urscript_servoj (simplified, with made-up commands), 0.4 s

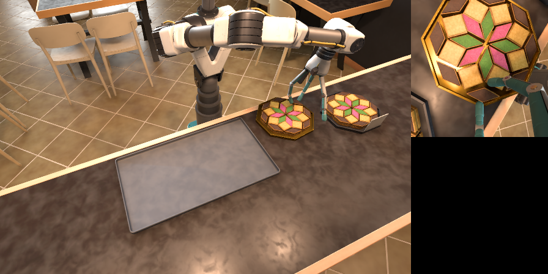R joints 124 -17 -110 69 -60 91 78, 433 208 34, 1 -28 -96, -100 -1 0, 115, tips 0 -138 177, 20 11 200, -27 16 200. Torso joints 240. Base. Camera 950 -452 721, -59 26 -77, 44 90 -4
servoj([2.1589, -0.2974, -1.9152, 1.2116, -1.0537, 1.5903, 1.3529])
rq_move(88)
set_thumb([0.000, -0.138, 0.177])
set_index([0.020, 0.011, 0.200])
set_middle([-0.027, 0.016, 0.200])
set_torso([0.240])
set_base([0.000, 0.000, 0.0000])

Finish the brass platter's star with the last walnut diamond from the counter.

servoj([2.1626, -0.2907, -1.9165, 1.2226, -1.0583, 1.5876, 1.3576])
set_thumb([0.000, -0.137, 0.178])
set_middle([-0.026, 0.015, 0.200])
set_base([0.000, 0.000, -0.0001])
